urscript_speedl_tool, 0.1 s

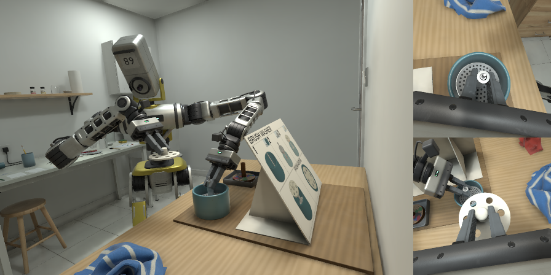R -156 147 733, 59 72 -36, -52 0 -85, 23. L -14 272 712, -53 73 -44, -63 1 78, 18. Base. Camera 375, -1 16 99, 100 9 0

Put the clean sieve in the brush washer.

speedl(in_tool([0.000, 0.000, 0.000, 0.00, 0.00, 0.00]), a=5) # right
rq_move(255) # right
speedl(in_tool([-0.026, -0.003, 0.035, 0.00, 0.00, 0.00]), a=5) # left
rq_move(254) # left
set_base([0.000, 0.000, 0.00])
